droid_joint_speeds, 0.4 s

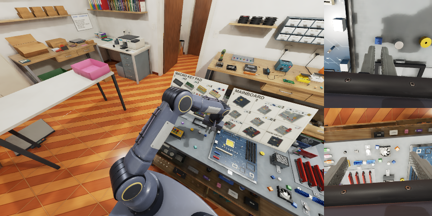R joints 18 -1 -16 91 -17 79 -32, 316 -479 268, 0 0 -100, 0 100 0, 110. L joints -24 61 3 68 -23 63 37, 548 -28 58, 0 0 -100, 3 100 0, 11. Torso joints 540. Base. Camera 43 39 695, 60 35 -71, 50 -86 0

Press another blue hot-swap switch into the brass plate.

[0.00, 0.00, 0.00, 0.00, 0.00, 0.00, 0.00, 0.00, 0.00, 0.00, 0.00, 0.00, 0.00, -0.01, 0.00, 0.90, 0.000, 0.000, 0.000, 0.000]
